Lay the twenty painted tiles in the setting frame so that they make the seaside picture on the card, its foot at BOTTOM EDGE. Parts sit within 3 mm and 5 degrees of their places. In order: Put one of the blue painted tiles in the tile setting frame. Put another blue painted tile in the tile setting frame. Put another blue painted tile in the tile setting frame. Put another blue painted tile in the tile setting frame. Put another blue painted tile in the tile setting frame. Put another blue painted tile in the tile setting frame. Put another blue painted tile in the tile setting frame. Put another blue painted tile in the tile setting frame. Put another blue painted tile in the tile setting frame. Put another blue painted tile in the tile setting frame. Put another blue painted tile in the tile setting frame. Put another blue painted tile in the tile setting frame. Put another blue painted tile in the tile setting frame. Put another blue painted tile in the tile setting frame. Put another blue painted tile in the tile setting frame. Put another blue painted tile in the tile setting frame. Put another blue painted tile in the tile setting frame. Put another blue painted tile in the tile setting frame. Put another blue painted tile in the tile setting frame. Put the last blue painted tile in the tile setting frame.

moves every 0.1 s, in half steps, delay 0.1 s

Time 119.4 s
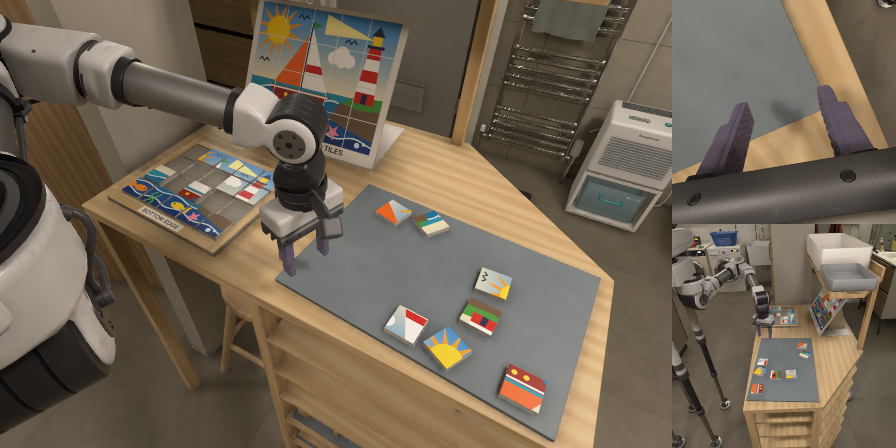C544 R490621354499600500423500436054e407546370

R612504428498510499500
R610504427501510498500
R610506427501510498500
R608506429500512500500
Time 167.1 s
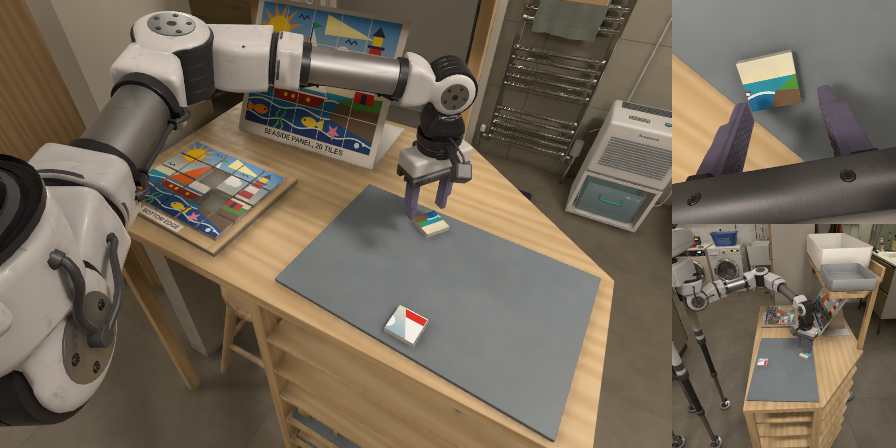C544 R538624388499600500409499459054e451551377

hold
hold
hold
R497508501
R497516501
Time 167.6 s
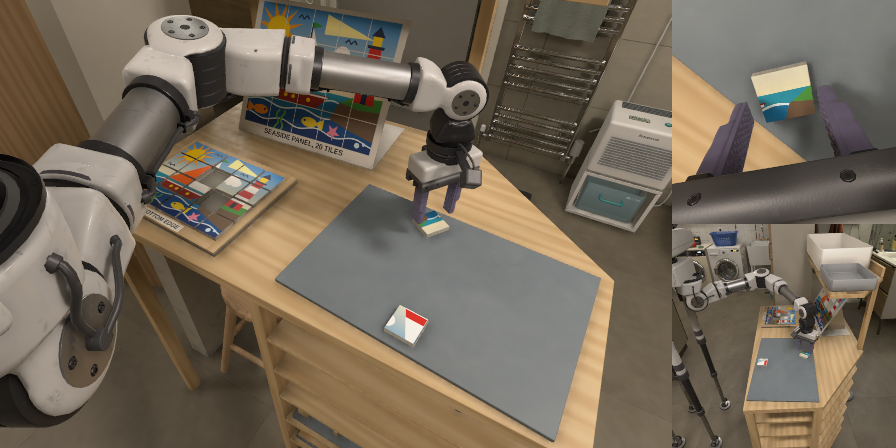C544 R539624387499600500409499459054e452552377

R497522501
R500522500
R500516500
R500508500
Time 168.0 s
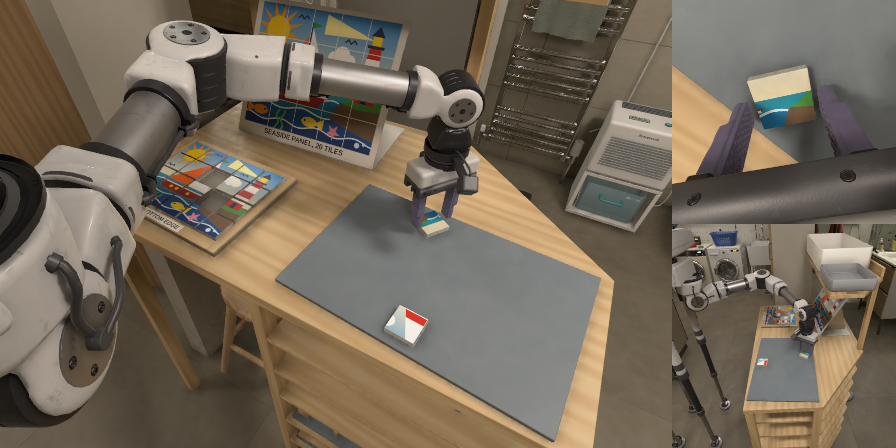C544 R539629388499600500409499459054e452554377

hold
R500502500500500500490
hold
hold
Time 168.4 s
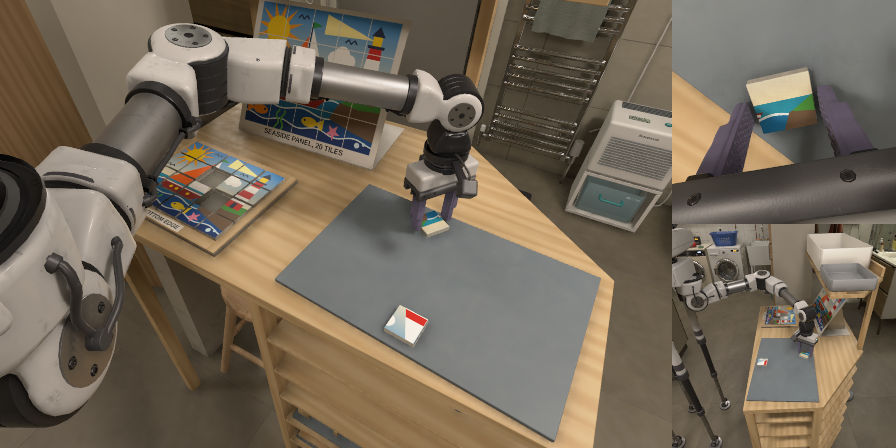C544 R539629388499600500409499459054e452554377

hold
hold
R500498500500500500495
hold
hold
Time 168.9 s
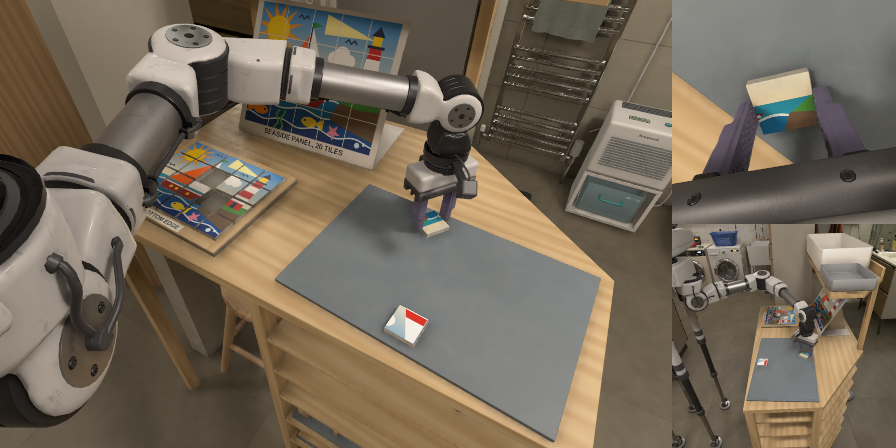C544 R539629388499600500409499459047e452554377

hold
R498488499
R496474501500498500500
R480470504500488500500
R460478507500476500500
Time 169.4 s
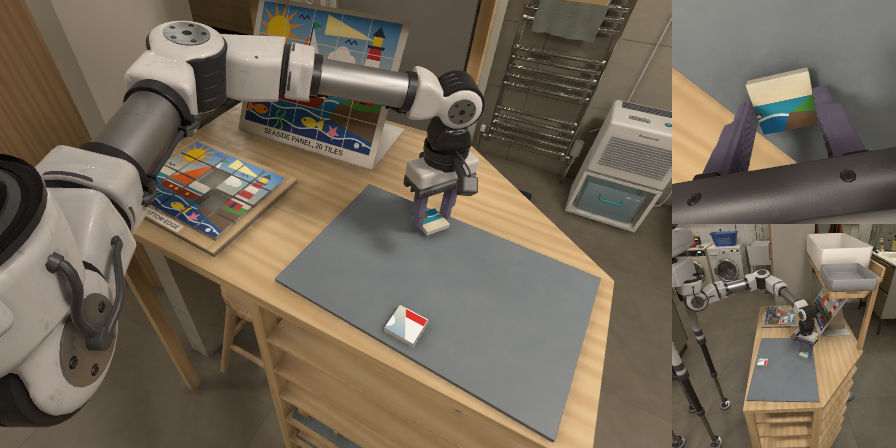C544 R539626388499600500409500458047e450552377

R427484513500456500500
R400488517500440500500e400488498
R381490520500430500500e385486492
R377494518498426499500e386482483
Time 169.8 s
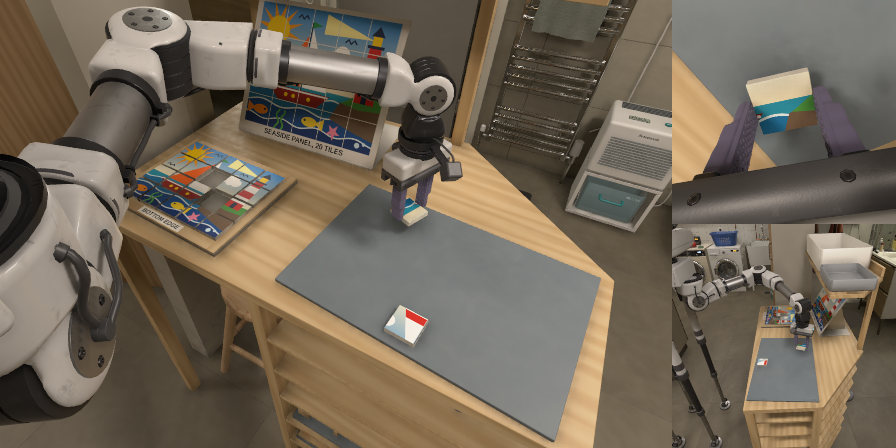C544 R523623390500600500428500431047e432549377

R376494520497426501500e388478476
R376496520499426502500
R377496518499426502500
R376498520500426500500
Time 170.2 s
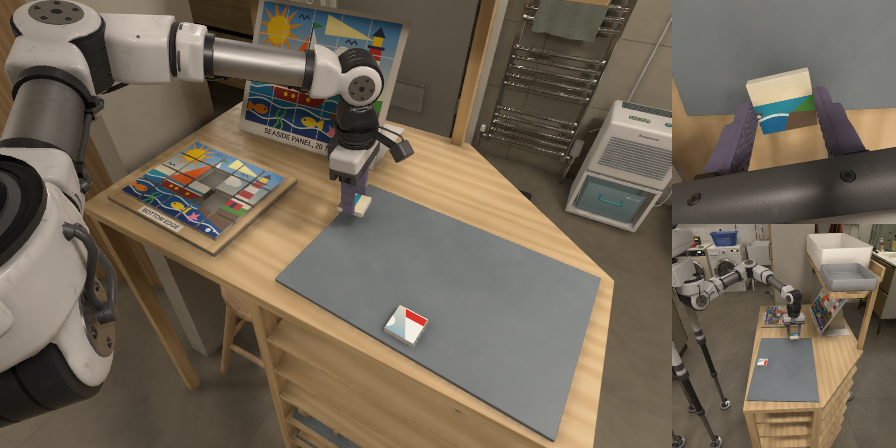C544 R498622394500600500471500404047e410544371

R376498520500426500500
R376502520500426500500
R376502520499424502500
R378504521499426502500
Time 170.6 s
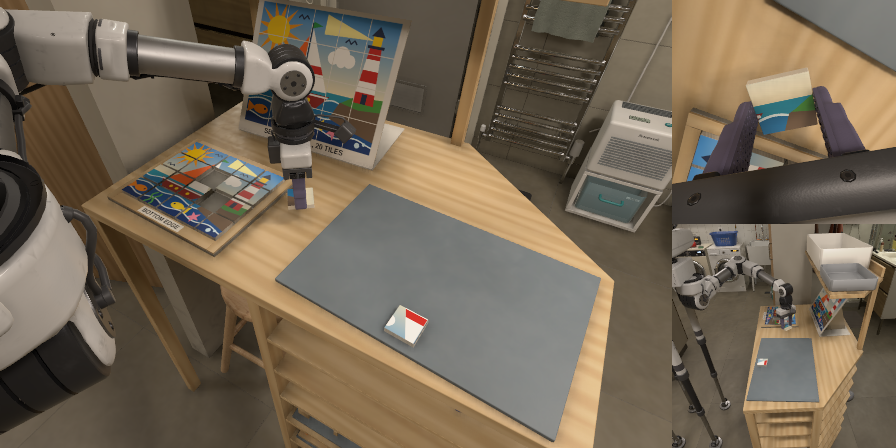C544 R473622398500600500522500402047e392541361

R378504521500426500500
R379506519500428500500
R388506518500434500500
R407508517499444502500
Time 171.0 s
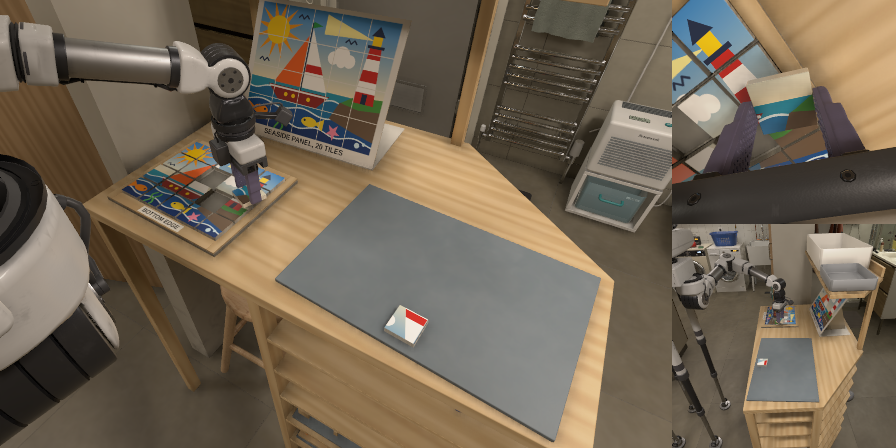C544 R449623402500600500567500426047e378539349

R433512513499460502500
R460514508500474500500
R482508503500488500500
hold
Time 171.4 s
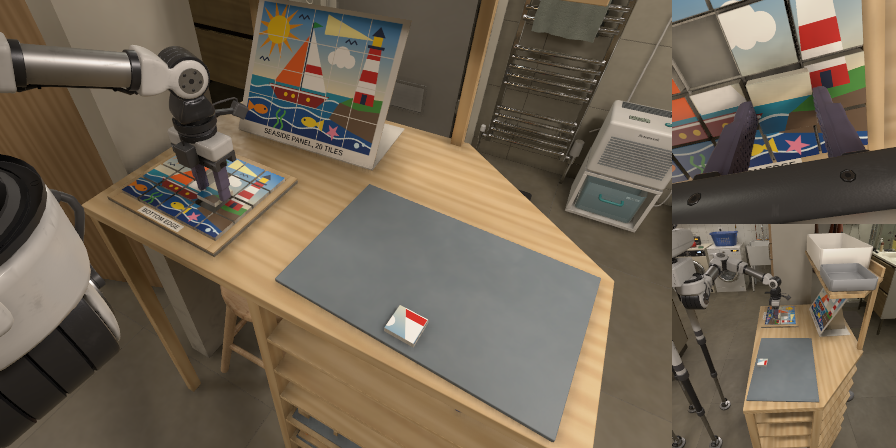C544 R437625404500600500584500446047e375540345

R500500500
hold
hold
R500506500
R500512500
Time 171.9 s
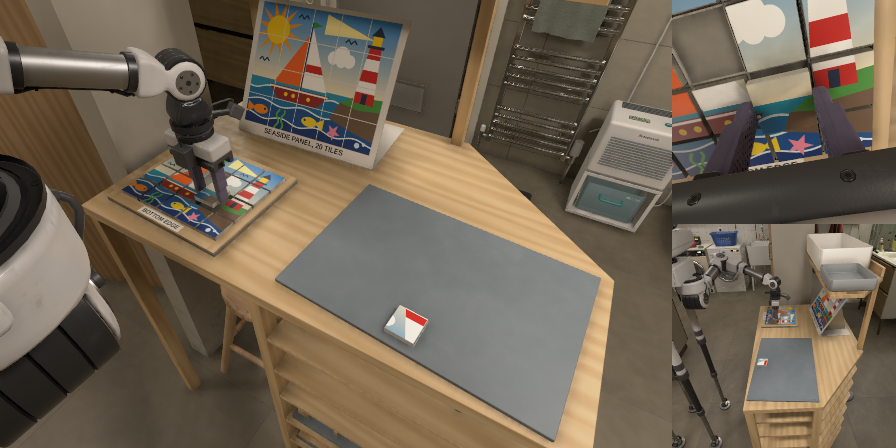C544 R436625404500600500584500446047e375540345

R500514500
R500514500
R500510500
R500506500500500500510
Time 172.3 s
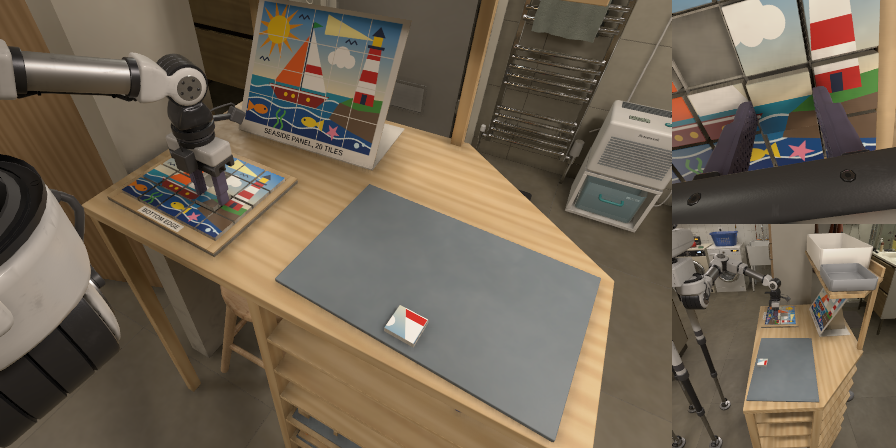C544 R436628404500600500584500446047e375541345

R500502500500500500507
hold
hold
hold
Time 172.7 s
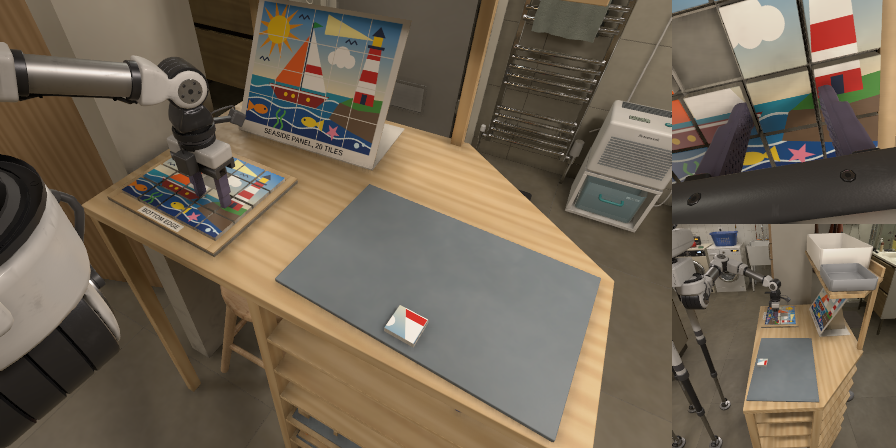C544 R436629404500600500584500446055e375541346

hold
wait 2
R500488500
R503476499500502500500
R514472488500508500500
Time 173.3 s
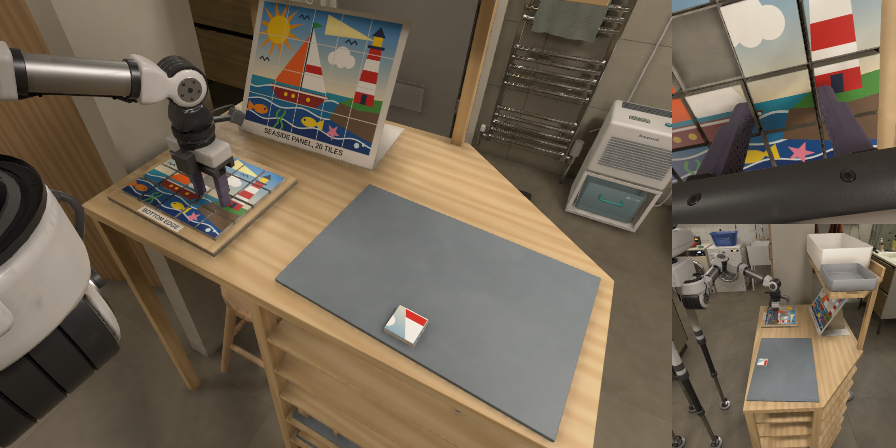C544 R436627404500600500584500446054e375540345

R534476471500518500500
R562482448500534500500
R584484432500546500500
R598488420500552500500
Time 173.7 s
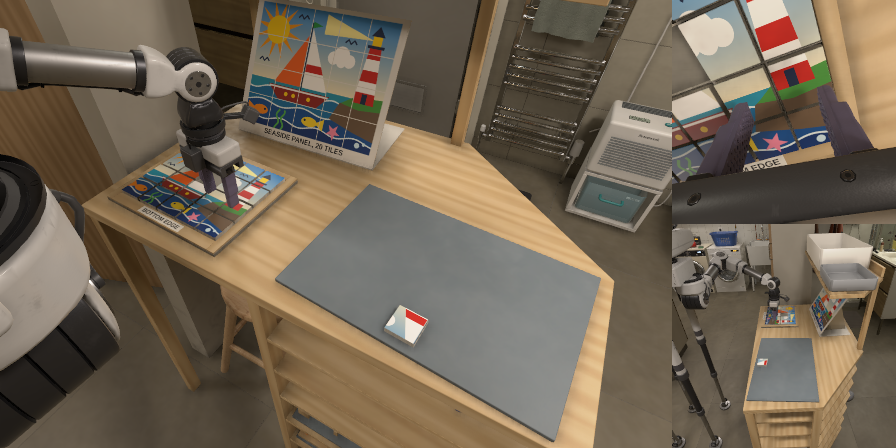C544 R447623395499600500571501430054e377537346

R601490416500554500500
R602494414498556499500
R602496414498556499500
R602498414498556499500
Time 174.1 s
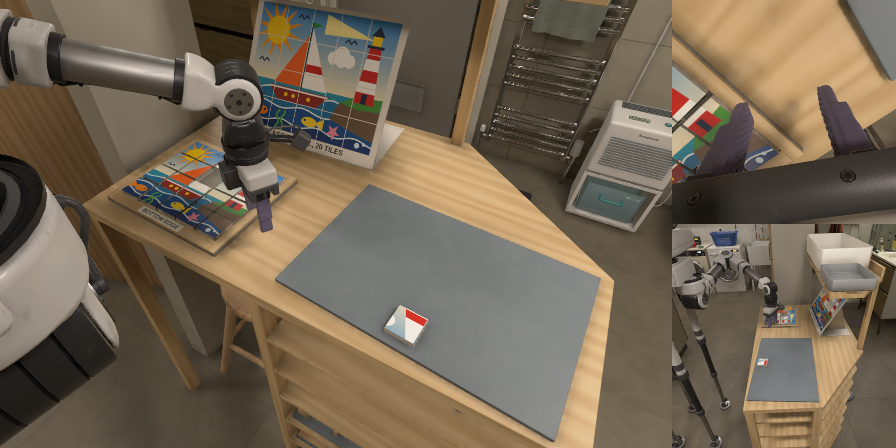C544 R468621378499600500540500408054e386535354

R602498414499556497500
R602500414499556497500
R601502416500556500500e595514559
R601502416500554500500
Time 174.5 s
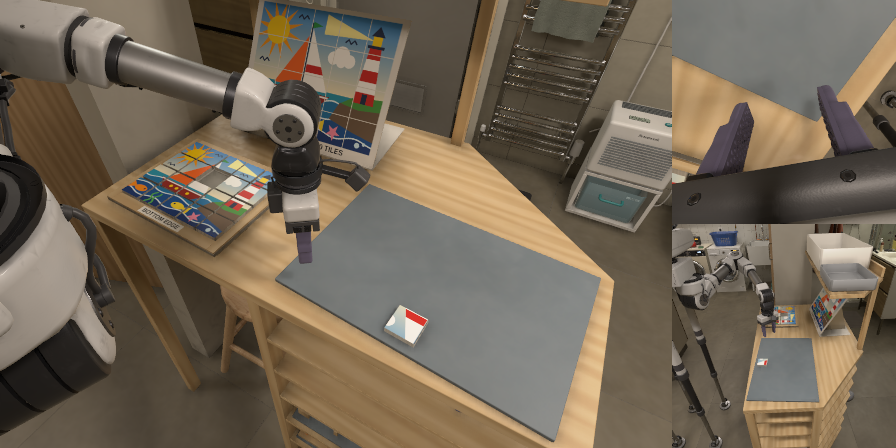C544 R488621361499600500501500400054e403536366

R601504416500554500500
R601504416498556499500
R601506418498554499500
R593506424498550499500
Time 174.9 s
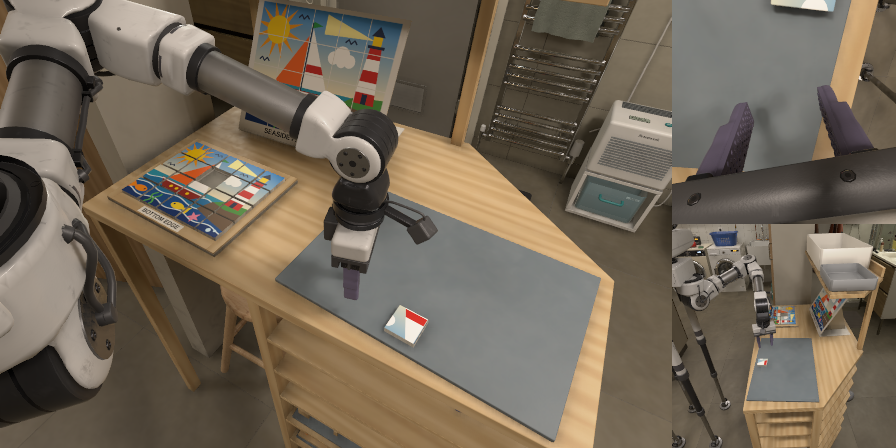C544 R509622345499600500464500407054e428539374

R578508436501542498500
R554512454501530498500
R534514473501518498500
R514510488
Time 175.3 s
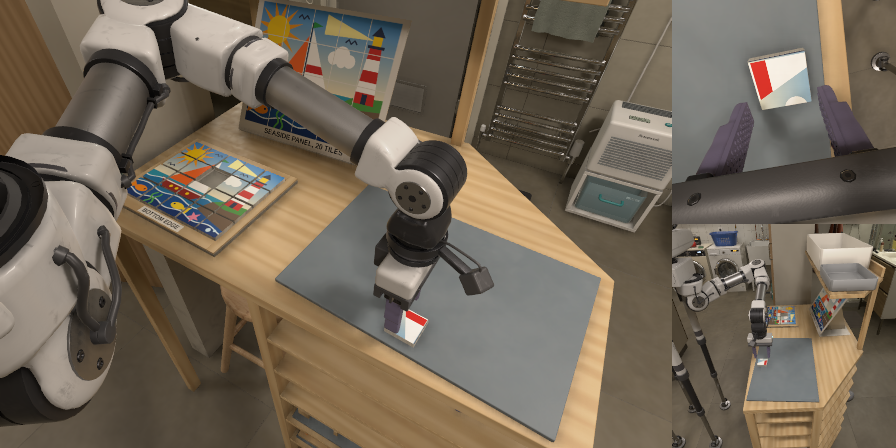C544 R521624335499600500444500417054e445542376

hold
R500500500498500499500
hold
hold
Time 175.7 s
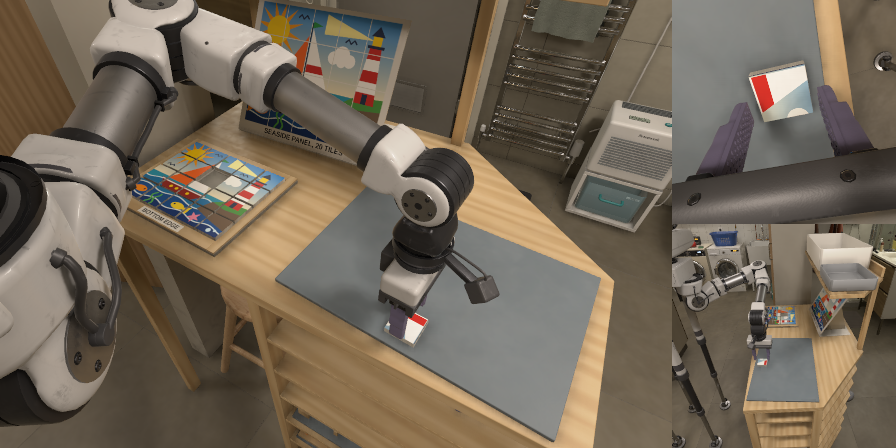C544 R522625334500600500443500418054e446542376

hold
R500508500
R502516501
R502522501
R500520500
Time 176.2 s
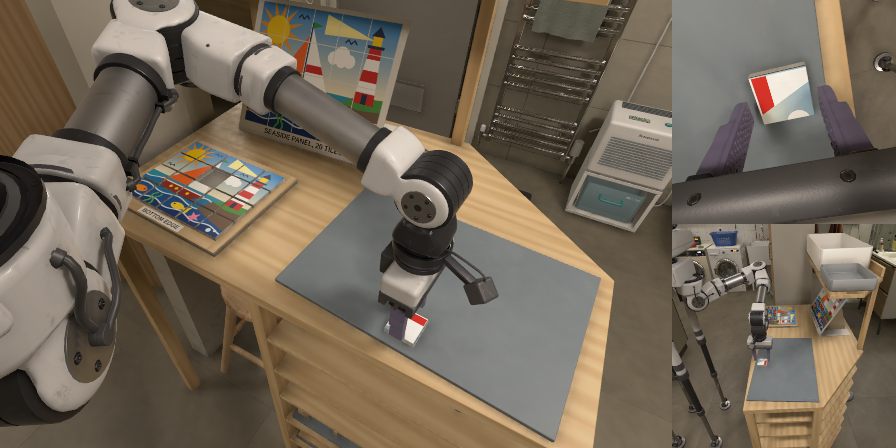C544 R522627334500600500443500418054e446544376

R499516502
hold
R500504500
R500500500
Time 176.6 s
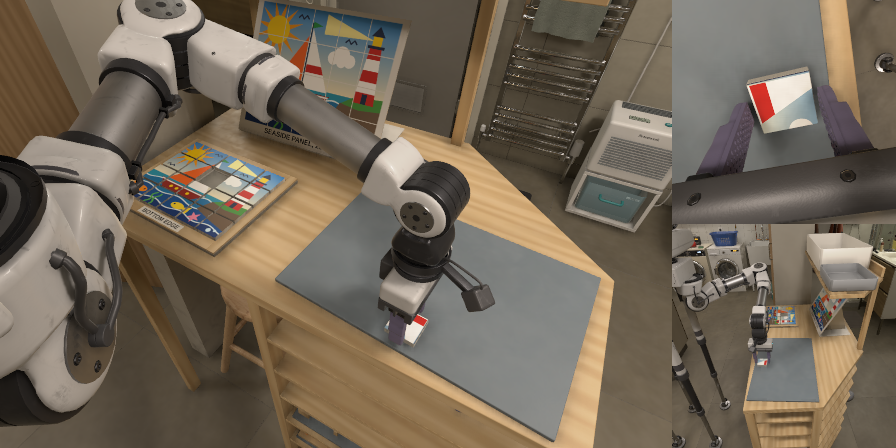C544 R522629335500600500443500418054e447545377

R500500500500500500490
hold
hold
hold
hold
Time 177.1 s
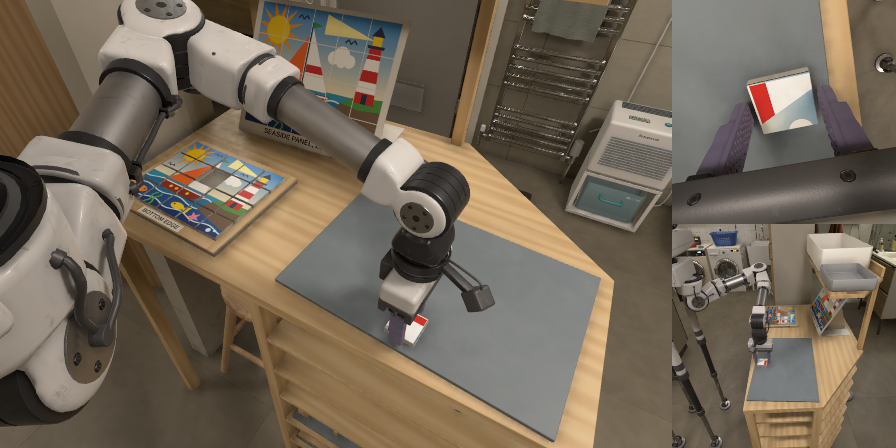C544 R522629335500600500443500418048e447545377

R500500500500500500495
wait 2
R500486500
R497474501500496500500
R485472514500484500500
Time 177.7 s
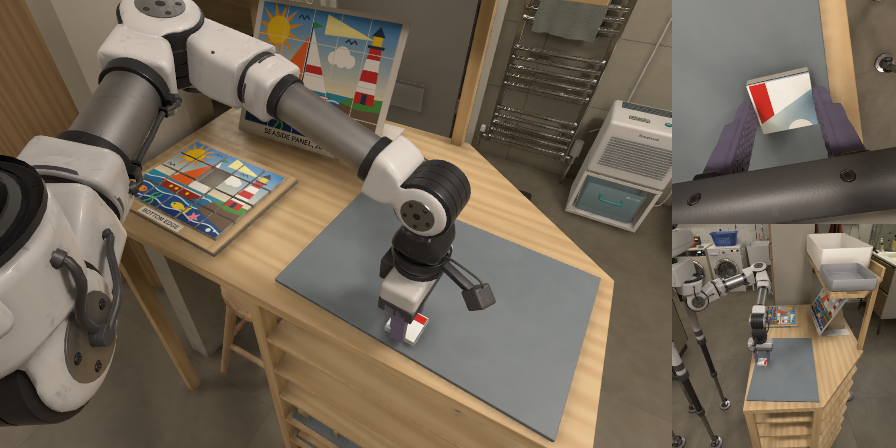C544 R522627335500600500444500417047e446544376

R468480530500468500500
R445484556500442500500
R424488577499420502500
R409490591499408502500
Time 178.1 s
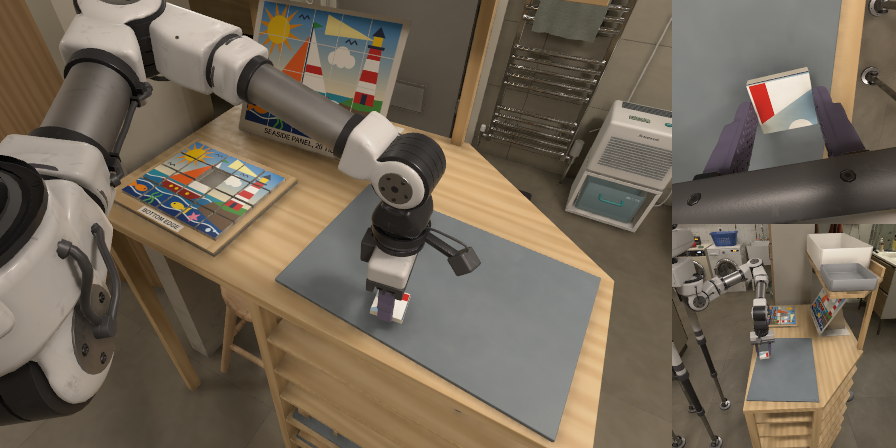C544 R512623345500600500477500403047e431540375

R404494594501404503500
R404494594501402503500
R406496594502402501500
R406496594500402500500
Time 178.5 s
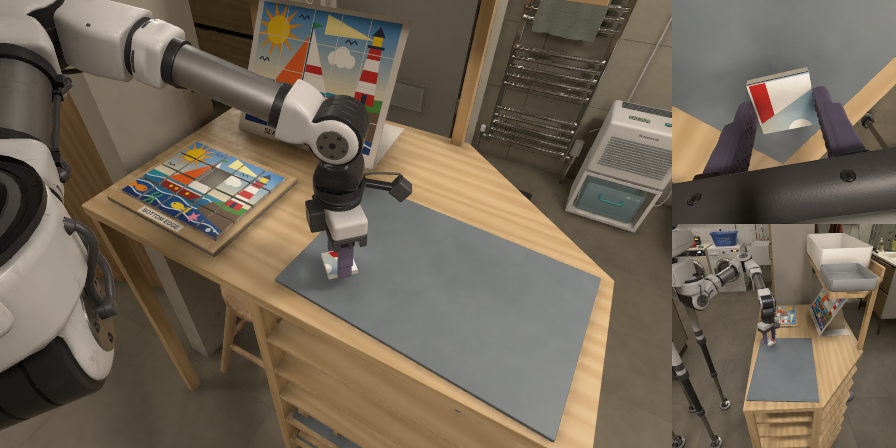C544 R492622363500600500542500409047e407536368

R406498594500402500500e416492453
R406498594499402502500e426496456
R405500596501402503500
R403502596501402503500
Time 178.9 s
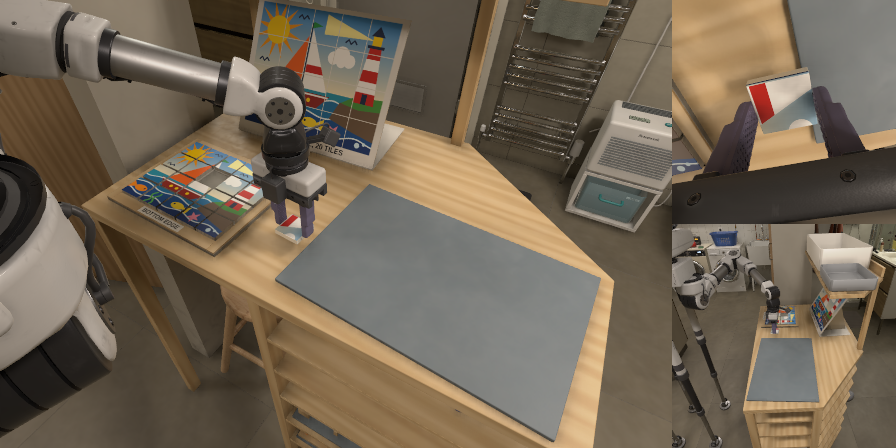C544 R473622382500600499590500457047e392535358

R403502596502402501500
R405502596502402501500
R406504594500402500500
R406504594500404500500
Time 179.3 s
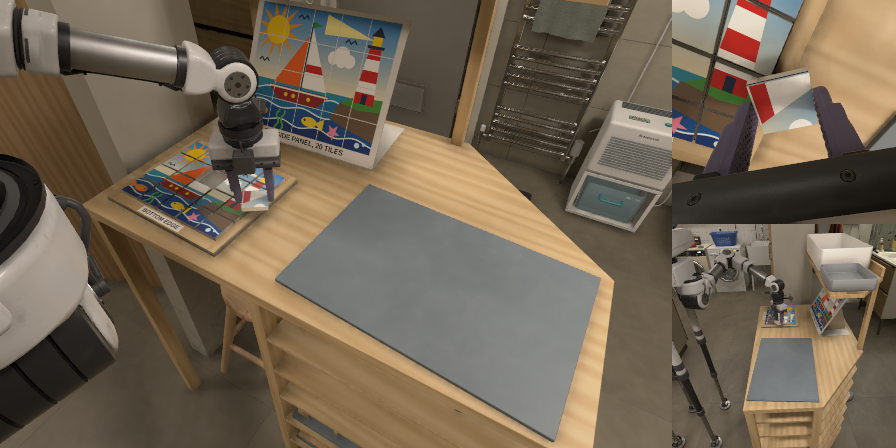C544 R454622401500600500597500524047e384534353

R406506594501404503500
R415506585501414503500
R427508572502426501500
R449510551502448501500
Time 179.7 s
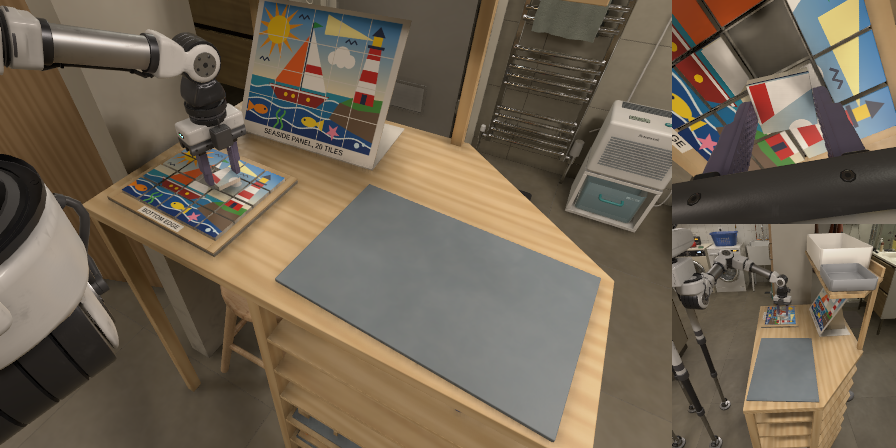C544 R437624418500600500566500575047e383536352

R469512532500466500500
R488508513
R497504503500496500500
R500500500
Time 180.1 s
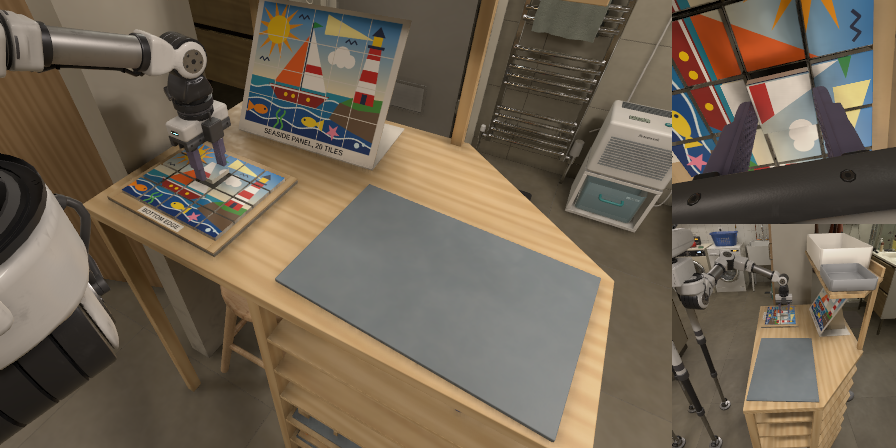C544 R432625422500600500554500584047e383537353

hold
hold
R501506498
R501512498
R501516498
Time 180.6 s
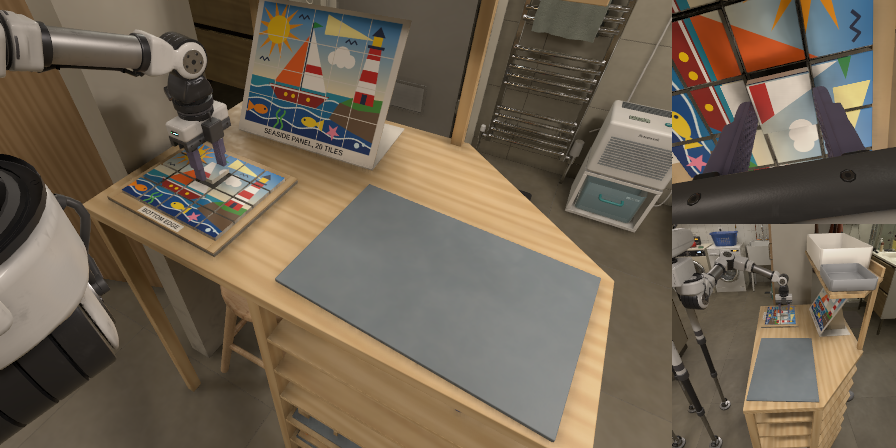C544 R432626422500600500554500584047e383537353

R500514500
R500510500
R500506500500500500510
R500502500500500500507
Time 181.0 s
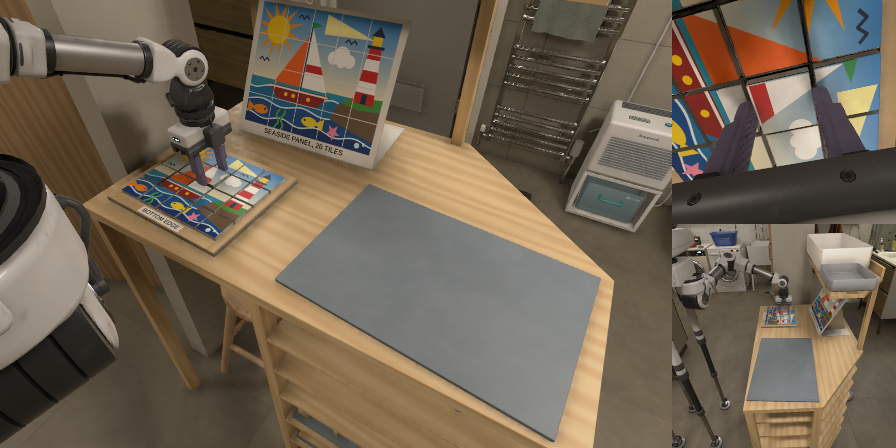C544 R433629422500600500554500584047e383539353

hold
hold
hold
hold
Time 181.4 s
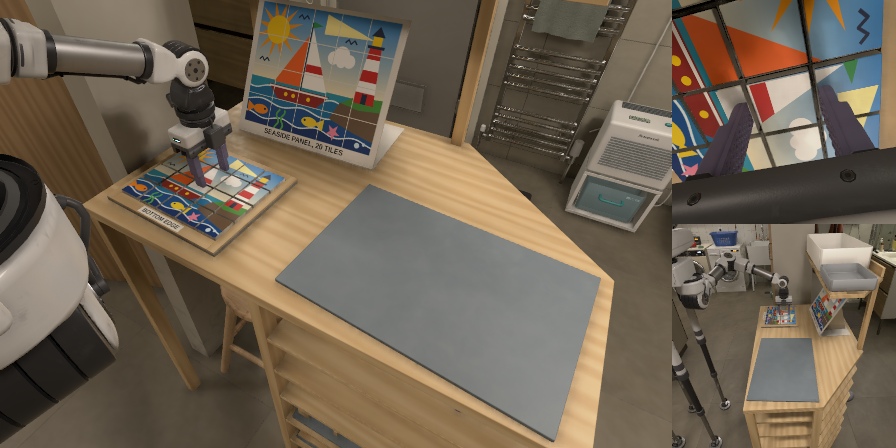C544 R433629422500600500554500584055e383539353

hold
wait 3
R500488500
R503474499500500500540
R514462490500500500540
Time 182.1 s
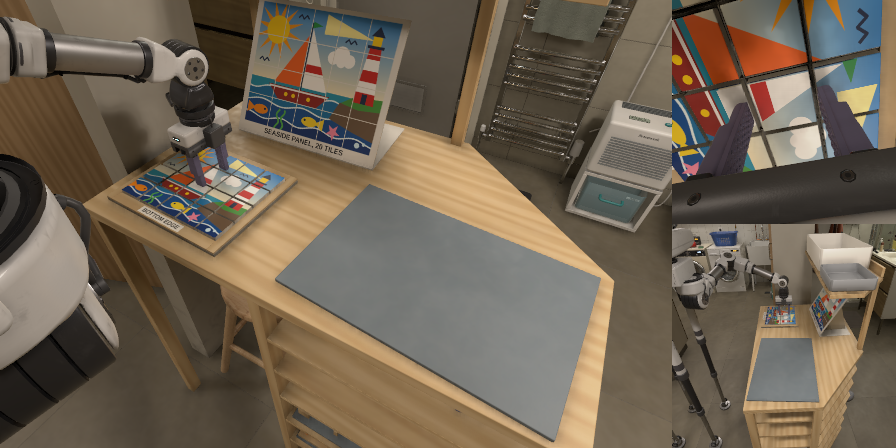C544 R433627422500600500554500584054e383537353

R530458476500502500540
R555454456500504500540e499482491
R576448444500506500540e498490493
R590448434500508500529e496506499
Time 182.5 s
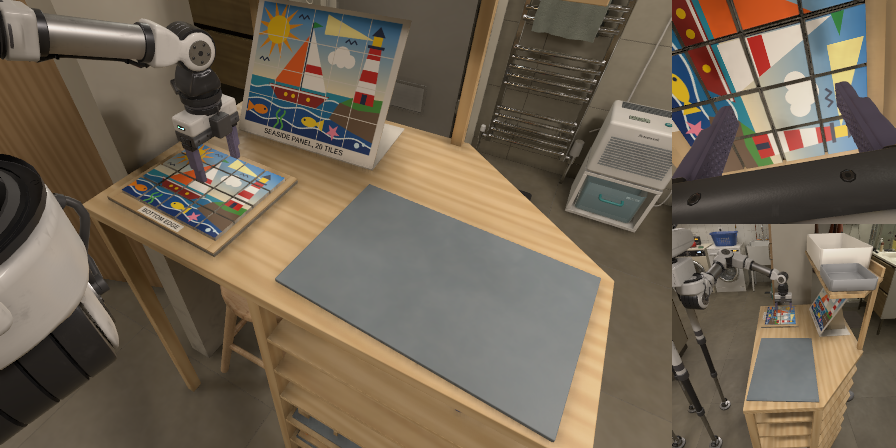C544 R442617414500600500556500583096e383533351

R593448430500510500500e506502506
R593452428498510499500e517492512
R595454429498508499500e523502522
R595460429498508499500e528502525
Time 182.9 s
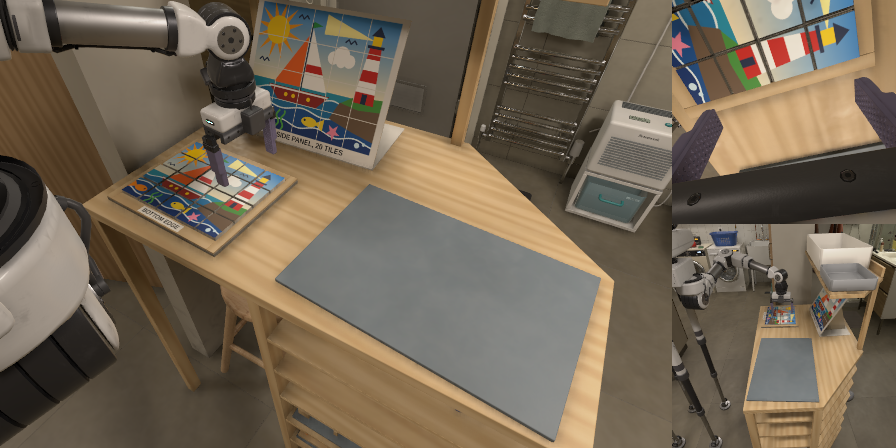C544 R461607400500600500561500579110e386533353

R595468429500508500500e537496528
R585478434500508500500
R574486443498506499500e539504529
R552498460498504499500e525528529
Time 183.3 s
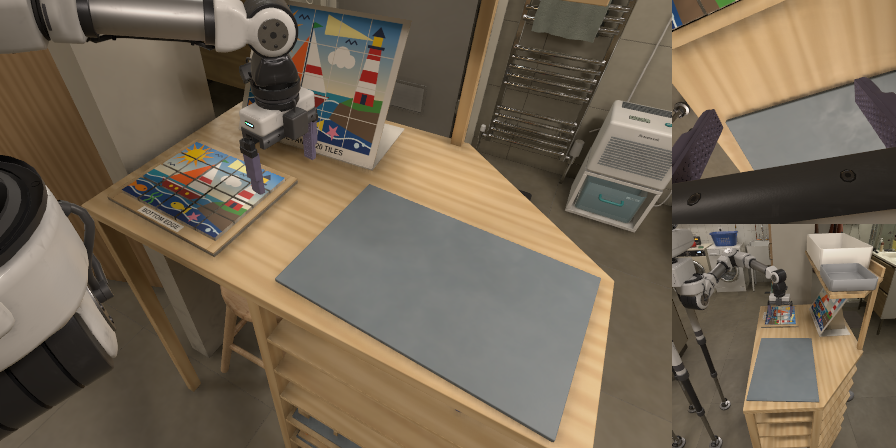C544 R478602387500600501565500576110e394532359

R533510475e516534524
R516510490e507516511
hold
hold
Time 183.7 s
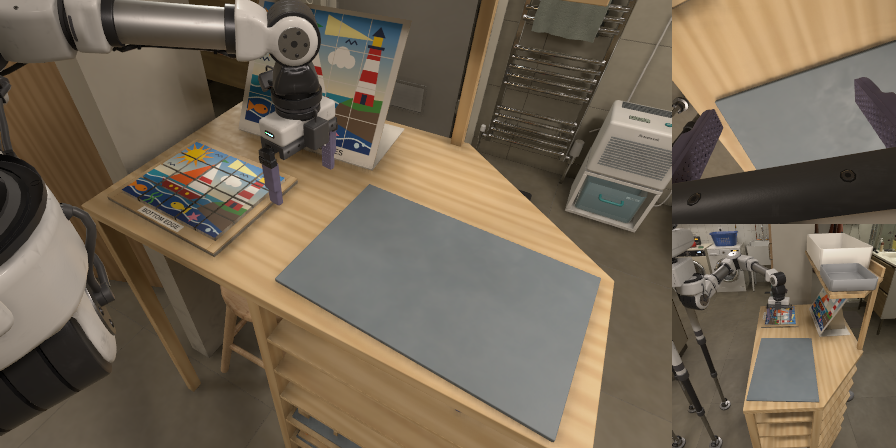C544 R483603384500600500566500575110e396536362

R500500500
hold
hold
hold
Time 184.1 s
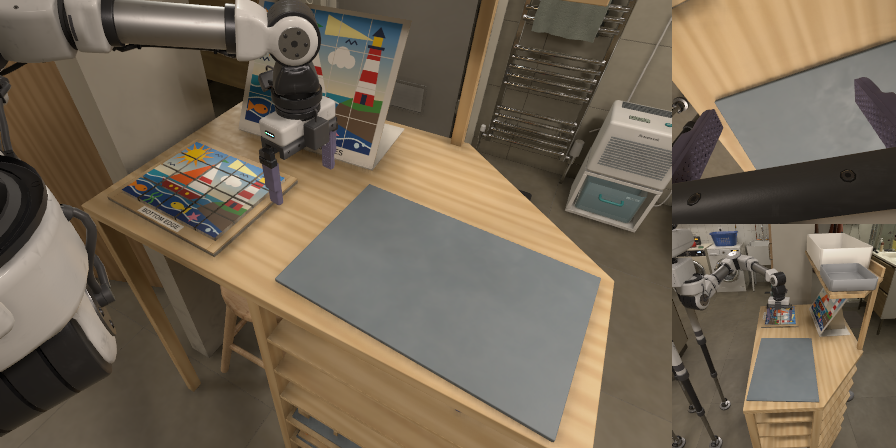C544 R483603384500600500566500575110e396536362

hold
hold
hold
hold
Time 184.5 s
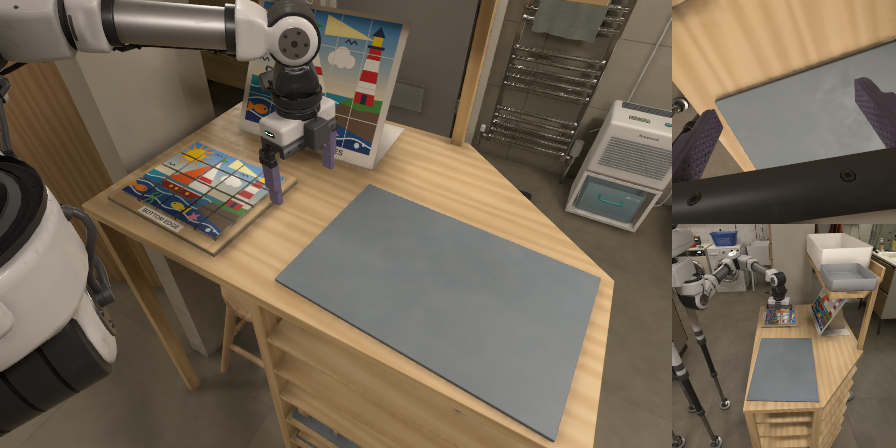C544 R483603384500600500566500575110e396536362

done
